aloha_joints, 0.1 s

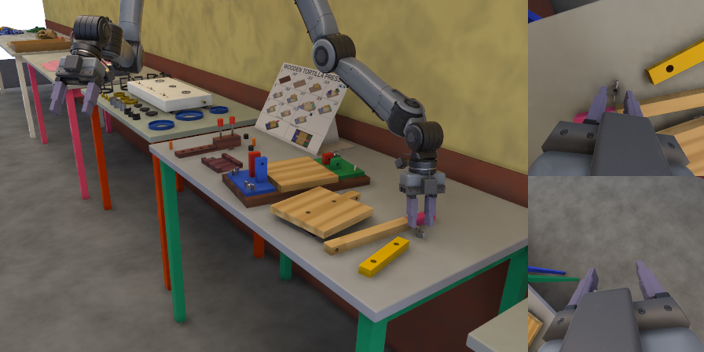R joints 12 3 -22 103 13 -74 4, 591 -119 1134, 64 7 -77, 10 -99 -1, 70. L joints 14 22 51 44 -16 -59 -15, 368 672 860, 18 8 -98, 43 -90 0, 33. Torso joints 666. Base. Camera 1473 623 1407, -88 -28 -38, -30 95 0
[0.241, 0.392, 0.899, 0.764, -0.277, -1.030, -0.257, 0.35, 0.206, 0.061, -0.388, 1.799, 0.232, -1.292, 0.073, 0.74, 0.666, 0.000, 0.000, 0.000]

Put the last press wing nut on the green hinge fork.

[0.270, 0.423, 0.873, 0.648, -0.245, -0.954, -0.271, 0.35, 0.206, 0.061, -0.388, 1.800, 0.232, -1.292, 0.073, 0.74, 0.666, 0.000, 0.000, 0.000]
